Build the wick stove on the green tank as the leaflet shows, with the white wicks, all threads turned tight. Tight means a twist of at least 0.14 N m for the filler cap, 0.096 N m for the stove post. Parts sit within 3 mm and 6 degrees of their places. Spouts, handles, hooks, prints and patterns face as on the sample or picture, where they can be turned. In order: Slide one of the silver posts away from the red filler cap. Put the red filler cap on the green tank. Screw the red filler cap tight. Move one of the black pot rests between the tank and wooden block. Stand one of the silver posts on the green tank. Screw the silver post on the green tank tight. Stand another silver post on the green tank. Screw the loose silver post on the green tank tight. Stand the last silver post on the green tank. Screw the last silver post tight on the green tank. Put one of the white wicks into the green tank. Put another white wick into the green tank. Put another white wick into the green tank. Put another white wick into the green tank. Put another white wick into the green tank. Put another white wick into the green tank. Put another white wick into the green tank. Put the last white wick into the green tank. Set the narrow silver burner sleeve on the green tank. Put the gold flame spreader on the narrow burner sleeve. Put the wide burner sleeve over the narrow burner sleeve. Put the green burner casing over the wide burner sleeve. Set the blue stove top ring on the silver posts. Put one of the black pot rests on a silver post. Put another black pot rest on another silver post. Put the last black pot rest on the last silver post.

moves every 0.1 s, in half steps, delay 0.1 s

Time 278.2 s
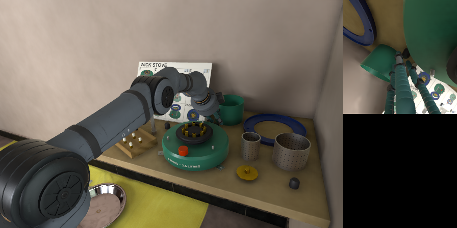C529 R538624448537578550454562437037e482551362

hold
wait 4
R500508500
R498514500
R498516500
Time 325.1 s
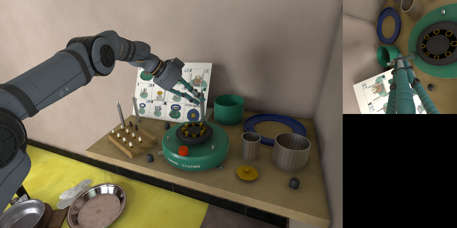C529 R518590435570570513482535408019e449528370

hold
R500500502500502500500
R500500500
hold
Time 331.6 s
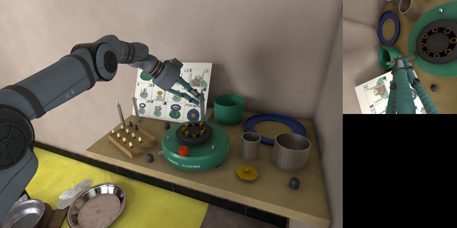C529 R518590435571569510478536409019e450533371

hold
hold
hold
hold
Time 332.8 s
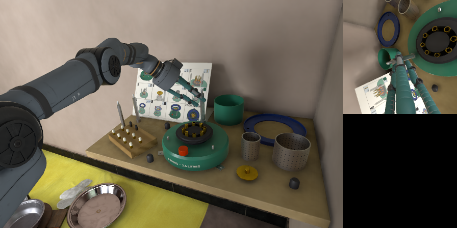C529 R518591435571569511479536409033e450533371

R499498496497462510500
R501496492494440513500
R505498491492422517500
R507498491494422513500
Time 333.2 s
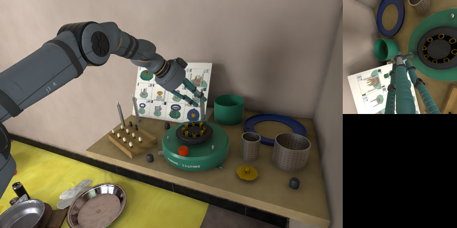C529 R518591435558575531509532406033e450518363

R509496495497434508500
R506498499497444506500
R506500499497456504500
R509500495498466502500
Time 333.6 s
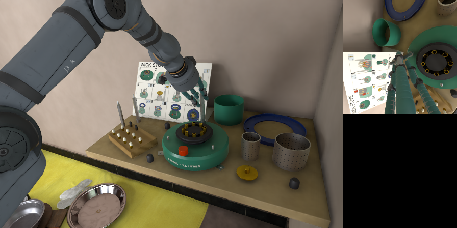C529 R519590434535579550549530418033e465501355

R503500496498472502500
R500500498500474502500
R500502500500472502500
R502502498502466502500
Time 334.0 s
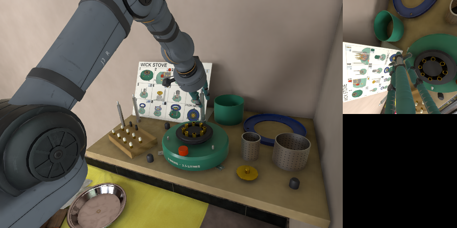C529 R520590433525580555564529429033e479497350

R502502498504456503500
R502502498506446501500
R500500500510434501500
R499500504514424504500
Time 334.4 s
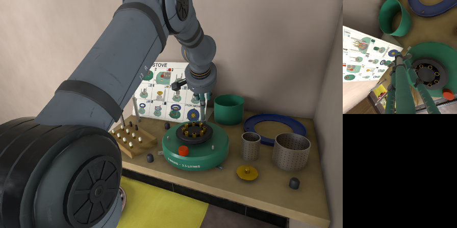C529 R521591432506579562584530454033e493504341

R501500504517422506500
R504500503517436506500
R500502502515454506500
R496500499510472503500
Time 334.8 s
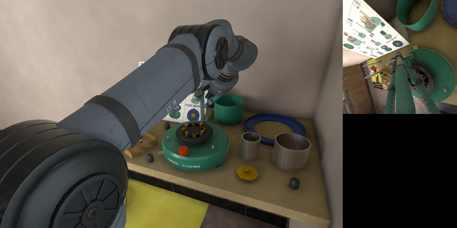C529 R523591433472572564594535502033e509524338

R498500500506486503478
hold
hold
hold
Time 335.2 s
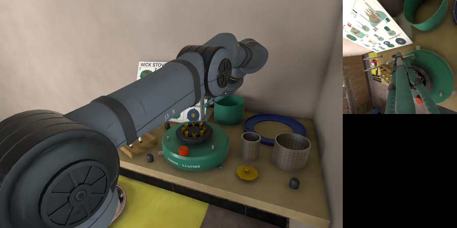C529 R522591433465569564592536512026e511533341

hold
hold
hold
hold
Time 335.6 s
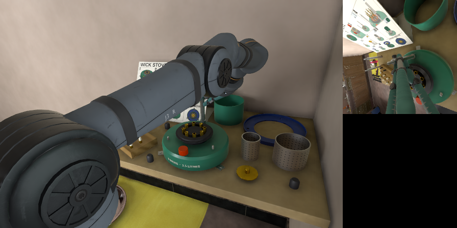C529 R522591433465569564592536512019e511533341

hold
R500500500498504500500
R498500500496512497500
R498500498492524497500
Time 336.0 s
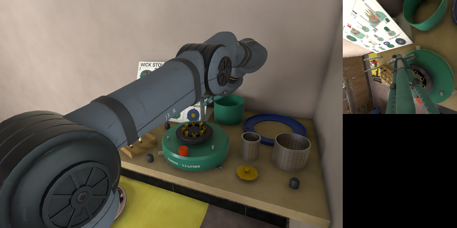C529 R522591433468570564593536508019e511530339

R496500497488538496500
R494500499486556496500
R494502497484568498500
R494502497486568500500
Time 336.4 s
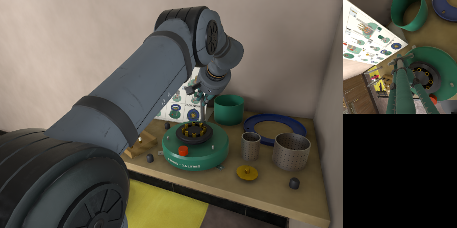C529 R521591433491575565591533475019e504517336

R496502499490558501500
R496502499494552501500
R496502499496544501500
R498500502498536502500
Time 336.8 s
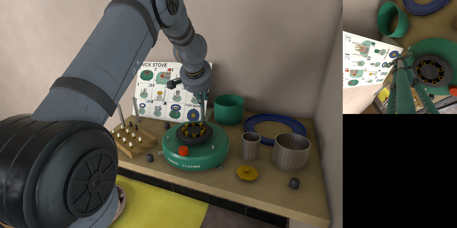C529 R520590433518579559572530438019e490501342

R498500502498528502500
R498500502498526502500
R498500502500526500500
R498502502500528500500
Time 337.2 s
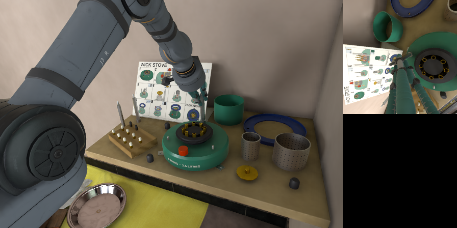C529 R519590433528580553557530424019e478497351

R495502503502536498500e428526524
R495502503503546496500
R495502505503554496500
R495504505505564493500
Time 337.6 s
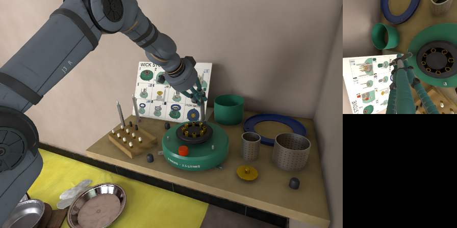C529 R519590434544579543533531411019e463502356

R497504508508574487500
R497504508508572485500
R497504508508556487500
R499504506505536491500
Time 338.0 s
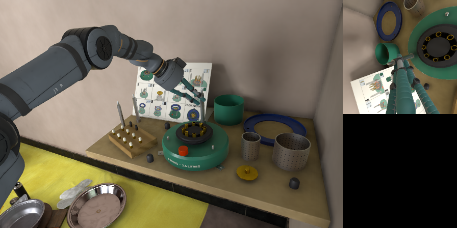C529 R518590435567572518488534407019e450521366

R499502504503520494500
R500502502502510498514
hold
hold
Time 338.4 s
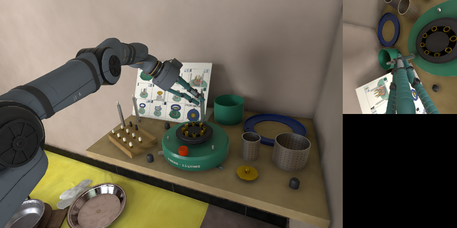C529 R518591435572569510477536410023e451533371

hold
hold
hold
hold
hold
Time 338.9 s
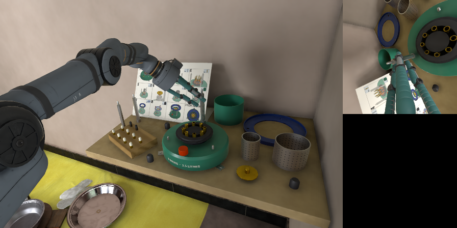C529 R518591435572569510477537410033e451533371

R500500500500496500500
R500500500500490502500
R500498498497476508500
R501498496496460512500
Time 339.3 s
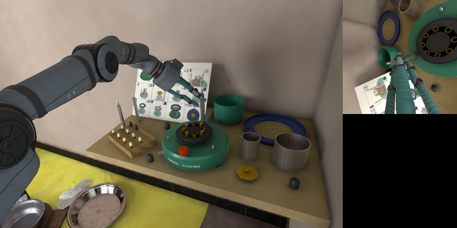C529 R518591436570570513482536408033e450531370

R503498492494440513500e520398444
R501498490492422515500
R505498491492422513500
R511496495495434509500
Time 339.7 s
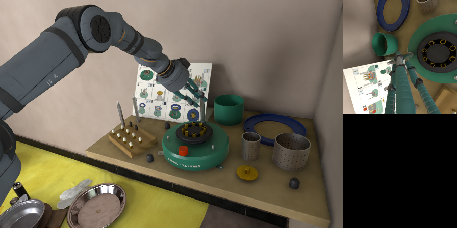C529 R518591434551577538523531408033e454511360

R508498499497444506500
R506500497497456504500
R505500495500468502500
R500500498500474502500
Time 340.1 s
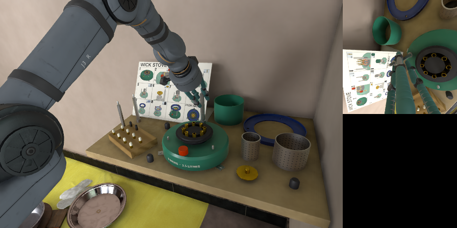C529 R520590433532580551554530421033e471498353

R500502500500474502500
R502502500500472502500
R505502497502466502500
R500502498504456501500e572542449
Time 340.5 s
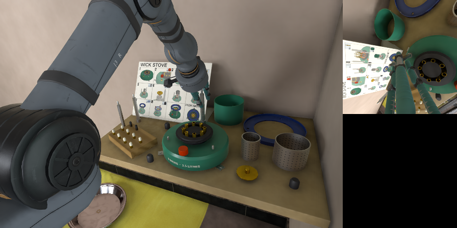C529 R520591433522580556568529432033e483498348

R500500498506446501500
R500500502508436503500
R502502502514426504500
R501500504518422504500
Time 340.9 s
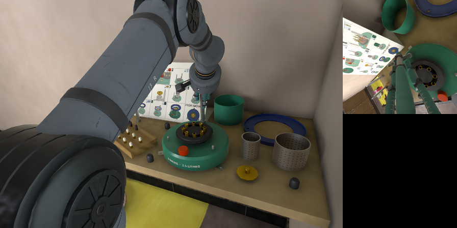C529 R522591433498578563589531465033e497509338

R502500502517436506500
R499500504515452506500
R498500502511470506500
R498502500506484503478
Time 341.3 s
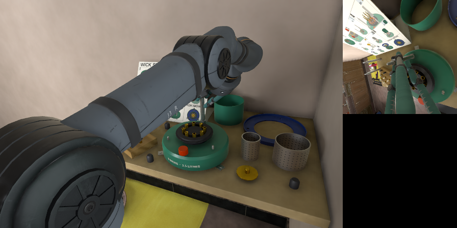C529 R522591433468570564593535508033e510528339

R500500498
hold
hold
hold
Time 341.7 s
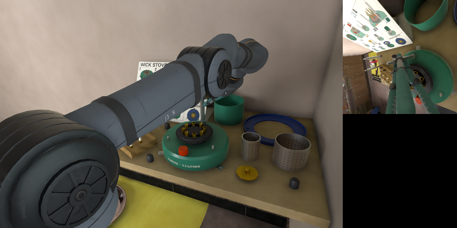C529 R522591433465569563592536512020e511534341

hold
hold
hold
hold
R500502500498504500500
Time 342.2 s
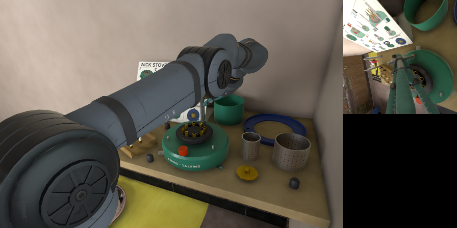C529 R522591433465569563592536512019e511534341

R498502500496510499500
R498500498492524497500
R496500497490538497500
R494502497486556496500
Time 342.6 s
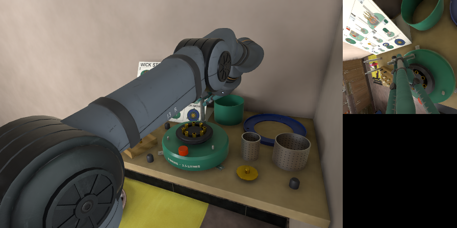C529 R522591433474572565594535499019e508523337

R494502499484570498500
R494502499484570500500e424404524
R494502499490560501500
R496502499494552501500
